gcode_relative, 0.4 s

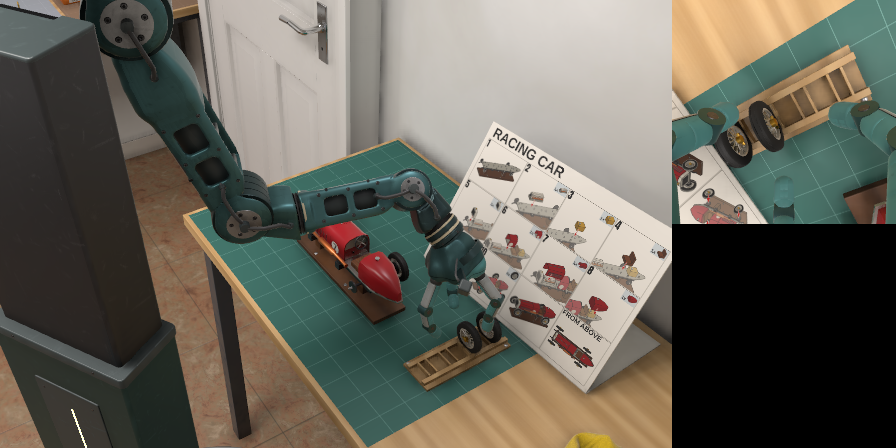R 296 -397 87, -10 -18 -98, -1 98 -18, 79, tips 0 -48 152, 41 24 152, -42 24 153. Base. Camera -577 -641 997, 69 37 -62, 47 -88 -2

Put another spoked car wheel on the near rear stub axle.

G91 G1 X-3.7 Y-3.1 Z-23.5 A-0.1 B0.0 C-0.4 S79.9
